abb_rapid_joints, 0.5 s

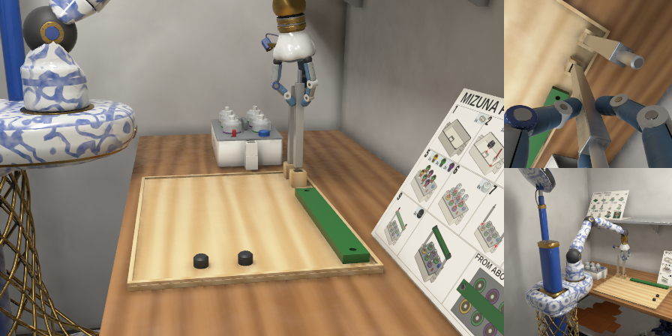R joints -15 45 -49 87 47 62 -46, 593 -126 207, 15 8 -98, 99 -2 15, 16, tips 0 -16 146, 15 8 146, -13 7 146. Torso joints 586. Base. Camera 315 -1283 394, 14 95 -28, 99 -15 0
MoveAbsJ [-15.3,45.2,-49.5,87.5,47.4,61.8,-46.1], vmax, fine, tool0;
g_MoveTo 15.8;
Set_thumb [0.0,-15.5,145.8];
Set_index [15.1,7.9,146.1];
Set_middle [-13.4,7.0,146.3];
Set_torso [586.5];
Set_base [0.0,0.0,0.0];

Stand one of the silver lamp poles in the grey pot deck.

MoveAbsJ [-34.8,32.0,-57.5,101.5,40.0,59.3,-36.5], vmax, fine, tool0;
g_MoveTo 0.8;
Set_thumb [0.0,-2.9,139.3];
Set_index [-2.2,-1.0,135.7];
Set_middle [4.0,-2.5,135.9];
Set_torso [585.4];
Set_base [0.1,0.2,0.0];
